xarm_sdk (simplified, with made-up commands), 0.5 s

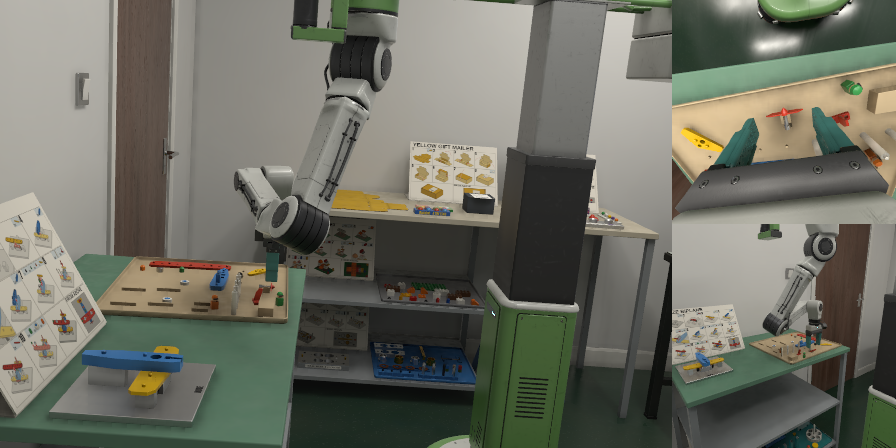R 500 -165 57, 0 -1 -100, -6 100 -1, 75. Base. Camera 383 1546 528, -2 -98 -20, -100 0 7
arm.set_servo_cartesian([499.8, -165.5, 56.5, -179.6, -0.2, -176.7])
arm.set_gripper_position(682)
base.move(0.0, 0.0, 0.0)

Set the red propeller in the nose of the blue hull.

arm.set_servo_cartesian([499.8, -164.6, 24.5, -180.0, 0.1, -176.7])
base.move(0.3, 0.2, 0.0)
